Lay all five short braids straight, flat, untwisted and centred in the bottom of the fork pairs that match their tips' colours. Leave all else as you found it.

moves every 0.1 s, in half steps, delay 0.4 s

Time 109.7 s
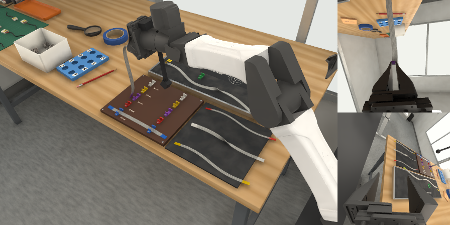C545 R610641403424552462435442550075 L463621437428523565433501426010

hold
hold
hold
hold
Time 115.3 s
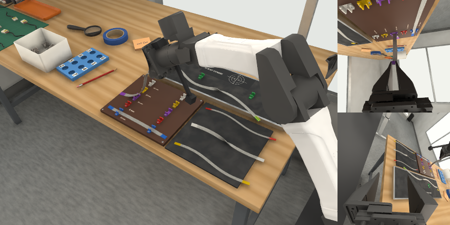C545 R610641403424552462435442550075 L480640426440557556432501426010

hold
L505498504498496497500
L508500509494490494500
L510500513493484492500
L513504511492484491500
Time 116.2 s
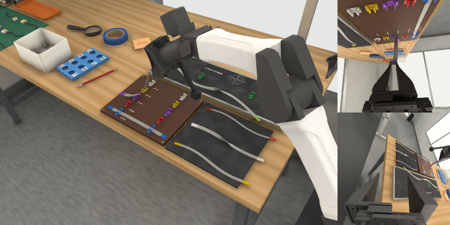C545 R610641403424552462435442550075 L482641428439563549438501421010

L510516494
hold
hold
hold
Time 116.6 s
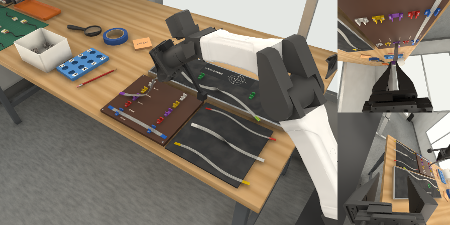C545 R610641404424552462436442550075 L486645427439564547439501420010

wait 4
L500498500
L506510490498500497500
L512524481496498493500
L522538475491500489500
L526544473490500487500
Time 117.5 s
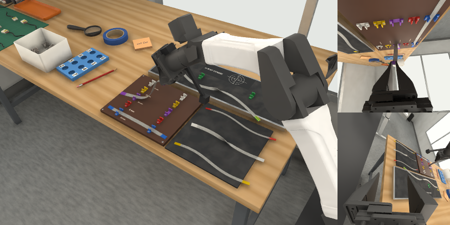C545 R610641403424552462435442550075 L487647427439564547440501420010

L535544484492500491500
L539538500496500493500
L546536519
L554534536499500498500
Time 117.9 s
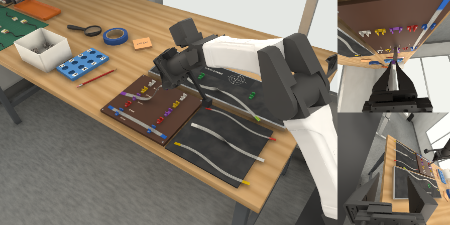C545 R610641404424552462435442550075 L490652423442569544440501420010

L552532541499500498500
L547524540499500498500
L532514530499500498500
L515506514
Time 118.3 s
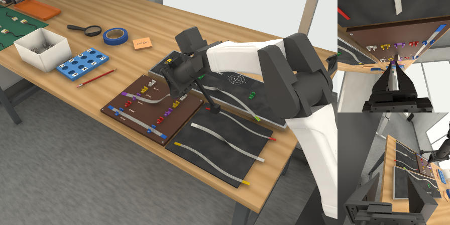C545 R610641403424552462435442550075 L496659423445572542440501420010

L493496492498500497500
L473488474498498497500
L456478461
L447470457499500498500
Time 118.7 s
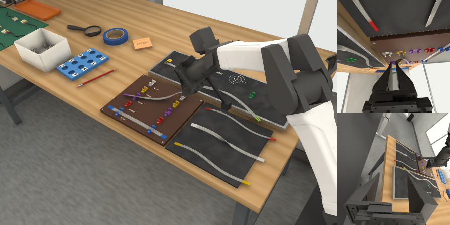C545 R610641404424552462436442550075 L504663430446573541440501420010

L447470457498500497500
L453474460
L467482471496500498500
L482492481
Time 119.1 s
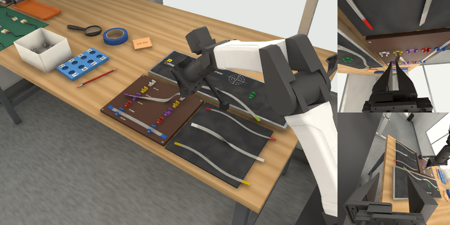C545 R610641404424552462436442550075 L501662427447575540441501419010

L502508487498502497500
L516526488497502495500
L521532488
L517526490499500498500
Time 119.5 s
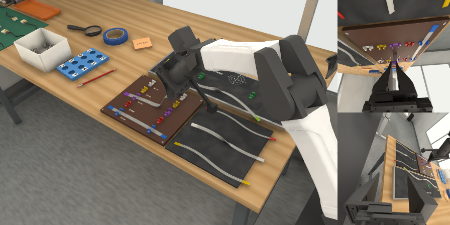C545 R610641403424552462435442550075 L492657419448576539441501419010

L510514494
hold
L501500502500500500500
L501498502
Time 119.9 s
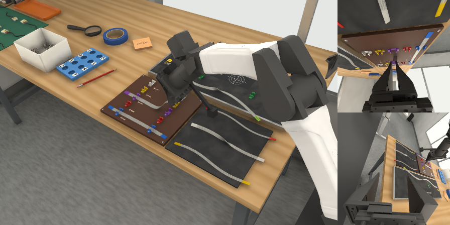C545 R610641403424552462435442550075 L494661417450578538440501420010

hold
hold
L504506500499500498500
L508510498498500497500
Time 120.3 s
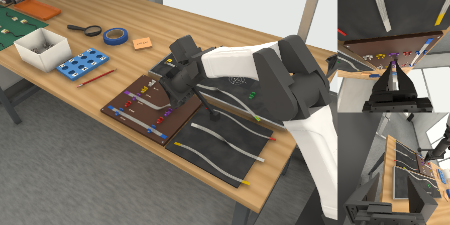C545 R610641403424552462435442550075 L495663416451579537440501420010

L509516495496500493500
L510522494493500492500
L511526491490500487500
L507526489489498486500
L509522492488498484500
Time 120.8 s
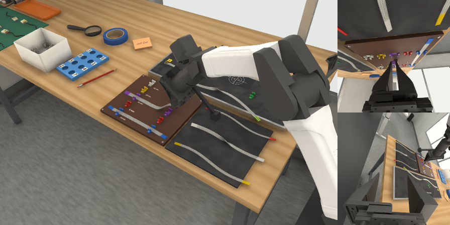C545 R610641403424552462435442550075 L496663416451579537440501420010

L506518494488498484500
L504514495487500482500
L505512497488500484500
L505508497490500487500
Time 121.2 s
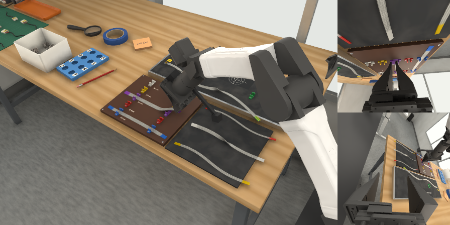C545 R610641403424552462436442550075 L497668414458585532440501420010

L505506497492500491500
hold
hold
hold
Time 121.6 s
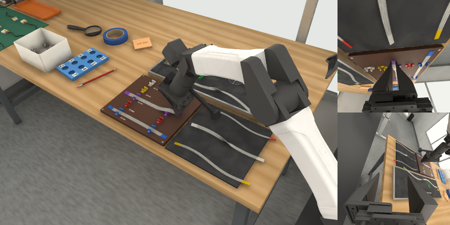C545 R610641404424552462436442550075 L498670414466591526441501419010

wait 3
L503504501
hold
L504506500
L504506500
hold
hold
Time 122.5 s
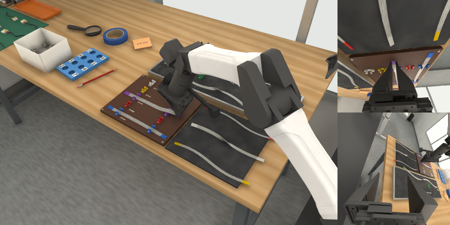C545 R610641403424552462435442550075 L499671413470593523441500420010

hold
L495498491
L488498484
L489500486
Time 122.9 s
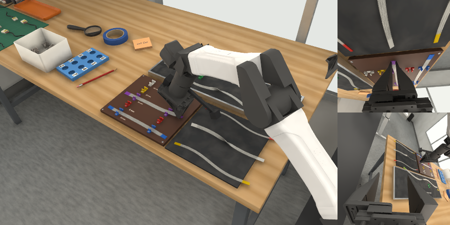C545 R610641404424552462436442550075 L499672413470593522441500419010

L493500492499500498519
hold
L501494497
L509474495500502500500
L518452487
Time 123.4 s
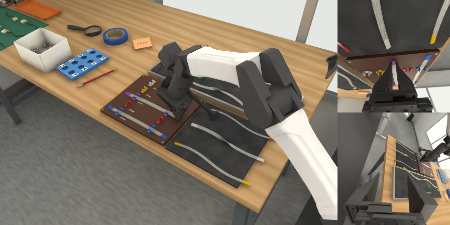C545 R610641404424552462436442550075 L498672411470593523441501419010

L528442481
L543448475
L565464469501498502500
L591480462503496505500
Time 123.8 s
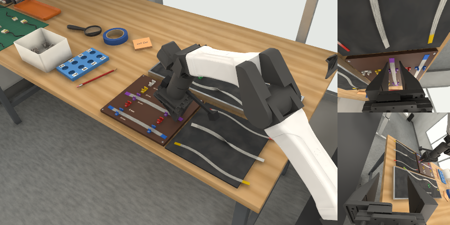C545 R610641404424552462436442550075 L498670411471593522441501420029

L618490460504492507500
L636494459503490510500
L641494459503490510500
L638496458503490510500
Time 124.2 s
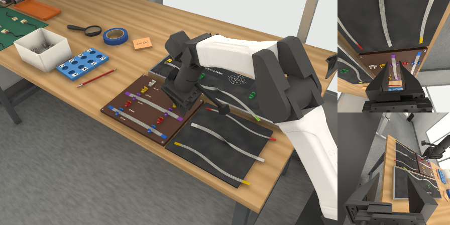C545 R610641403424552462435442550075 L506661406471593523440501420029

L622500463502492508500
L604504464502492508500
L592516467501494506500
L584528469501494506500
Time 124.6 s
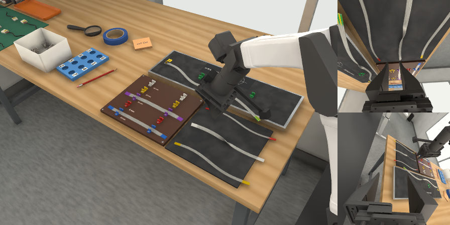C545 R610641403424552462435442550075 L530659400464590524445500417029

L574538472
L564540474502496503500
L551534479502496503500
L535526484
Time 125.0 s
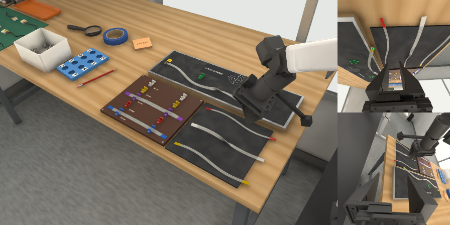C545 R610641404424552462436442550075 L552660394459588524449499414029

L519514493
hold
hold
hold
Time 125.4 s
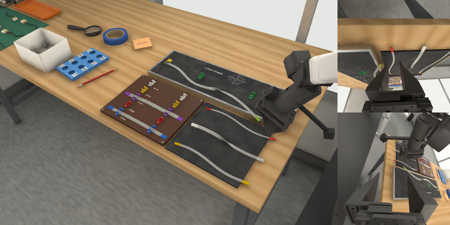C545 R610641404424552462436442550075 L564667389456587524451499413029

L497508499
L497514499
L500520500
L503524501
L503524501501498502500
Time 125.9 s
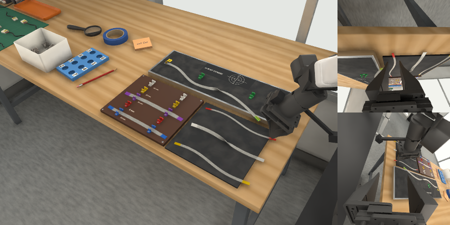C545 R610641403424552462436442550075 L567669388456587524451499413029

L502520499
L500514500
hold
hold
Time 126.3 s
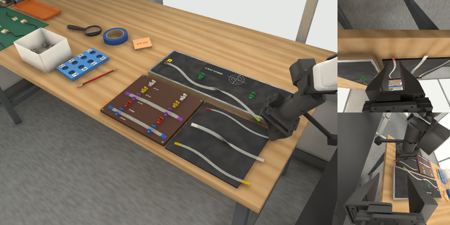C545 R610641403424552462435442550075 L567673388456587524451499413029

L500502500500500500478
hold
hold
hold
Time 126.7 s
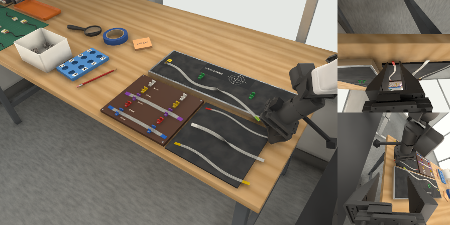C545 R610641403424552462435442550075 L567675388455586523452499412029

L497500499
L494488501
L493470504501500502500
L490442506503498505500
L486422508504500507500
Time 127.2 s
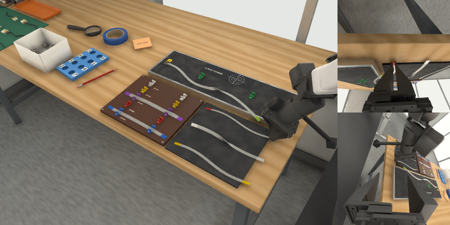C545 R610641403424552462435442550075 L567675388455586524452499412005

L481414511505500509500
L477410516506500510500
L467406527507504512500
L456402540508506514500
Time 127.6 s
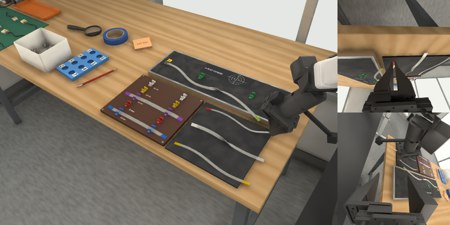C545 R610641403424552462436442550075 L566668389454585524453499412005

L450404548510510517500
L446414550510510517500
L441424553512512521500
L439436554512512521500
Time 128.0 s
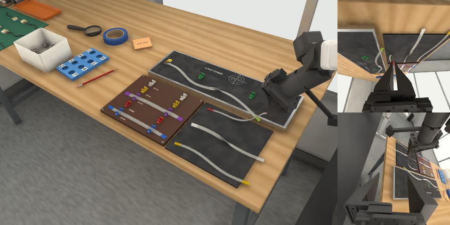C545 R610641403424552462435442550075 L560650393449581529451500413005

L444452551512512521500
L454466541512508516500
L470480525
L487490513503502505500
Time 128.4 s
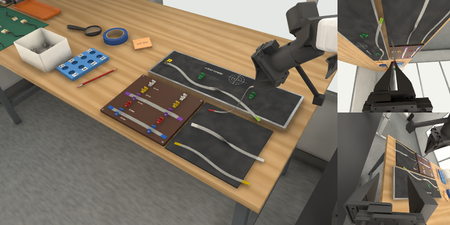C545 R610641403424552462436442550075 L550635403442572538445500416005

L496496505
hold
hold
L498500501500500500500
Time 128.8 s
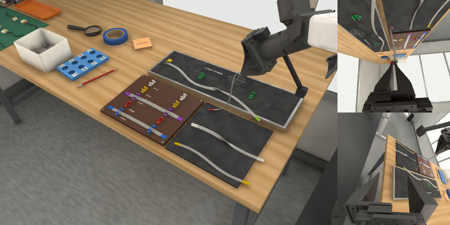C545 R610641404424552462436442550075 L543629410438564545441500419005

hold
L499498503
L491490508501500502500
L480482517504500502500
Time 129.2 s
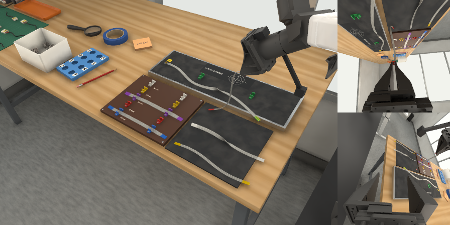C545 R610641403424552462435442550075 L543629410438564545441500419005

L468472524505502504500
L457466530506502506500
L441454535507502508500
L430446535508500509500
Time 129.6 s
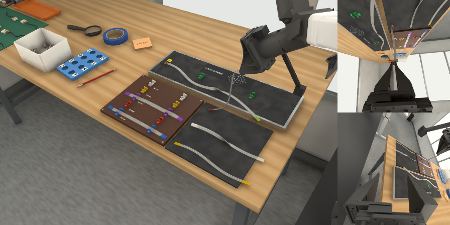C545 R610641403424552462435442550075 L541628411437563546441500419005

L415446529508500509500
L405454524509502511500
L394470514509502511500
L385482505509502511500
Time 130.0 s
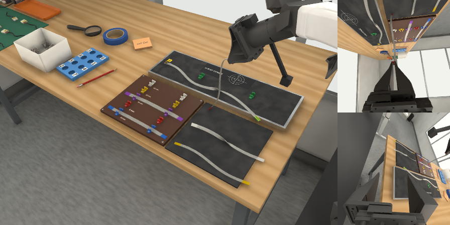C545 R610641403424552462435442550075 L532621416435559548440501420005

L374486500510502513500
L366486498513502513500
L363490504513502513500
L361496512511500514500
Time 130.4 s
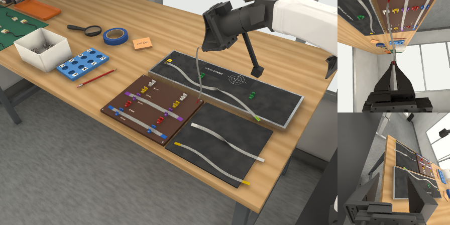C545 R610641403424552462435442550075 L511613419431551552440501420005

L371498518510500513500
L384498520510500513500
L398498523510502513500
L414500528509502511500
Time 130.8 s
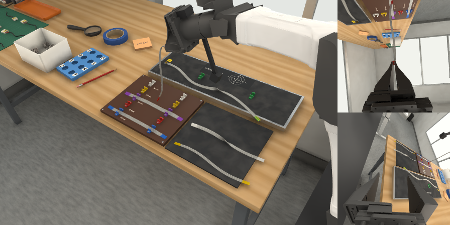C545 R610641403424552462435442550075 L486612420428541556439501421005

L432502531508500509500
L445504533507500508500
L456516528506500506500
L469528523505500504500
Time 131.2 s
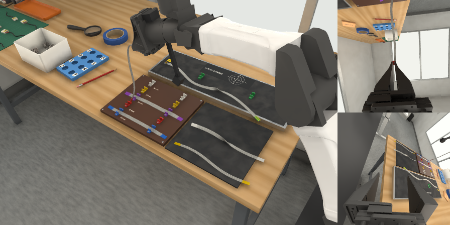C545 R610641404424552462435442550075 L468612423426533558439501421005

L484542512502500503500
L493546504
L502544499500502500500
L508540498
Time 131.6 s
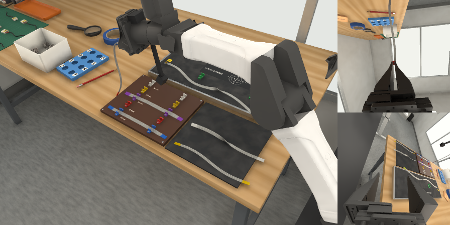C545 R610641403424552462435442550075 L458614428424528559439501421005

L517534493497500495500
L520532486493500492500
L530534475489500486500
L538536470484500481500
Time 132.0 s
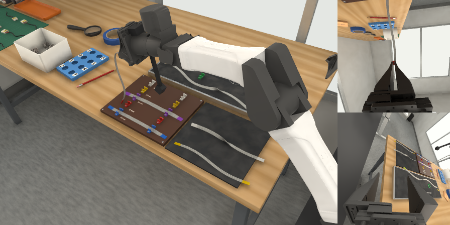C545 R610641404424552462436442550075 L458623429424527559439501421005

L546538464481500476500
L549538464480502474500
L545538466482500478500
L539538472485500483500
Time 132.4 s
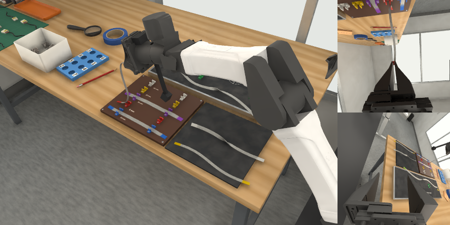C545 R610641403424552462436442550075 L462629426426535558439501421005

L528530481490500487500
L518522487494500490500
L510510494497500495500
L506502499
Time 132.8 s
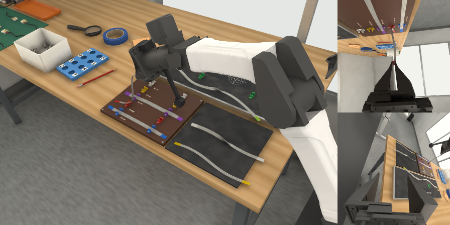C545 R610641403424552462435442550075 L471637419434554552439501421005

hold
hold
hold
L507508496498500497500
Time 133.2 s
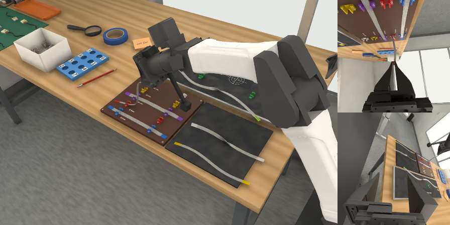C545 R610641403424552462436442550075 L474640417436558550439501421005

L514518489496498493500
L523528484491498489500
L530536480490498487500
L533538481490498487500
L534540482491498489500
L533540490492500491500
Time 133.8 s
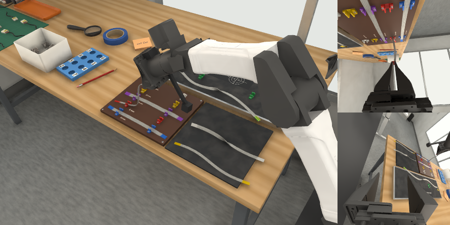C545 R610641403424552462436442550075 L475643416437561549439501421005

L536540495493500492500
L537536504494500494500
L539536512
L546536526498500497500
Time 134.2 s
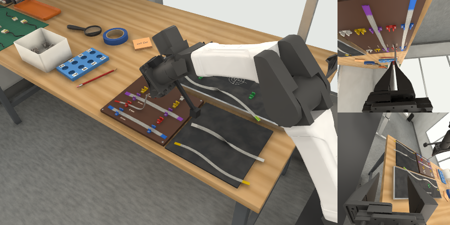C545 R610641403424552462436442550075 L481650413442568544440501420005

L554538536
L553534543499498498500
L548526541499498498500
L534518531
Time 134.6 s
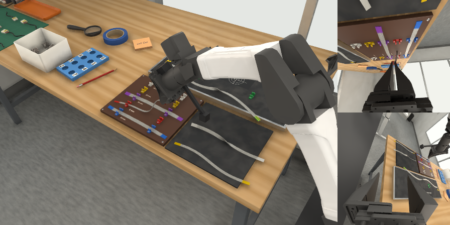C545 R610641403424552462435442550075 L487656414445572542440501420005

L519510517499500498500
L494498494
L471488475496500498500
L455478459
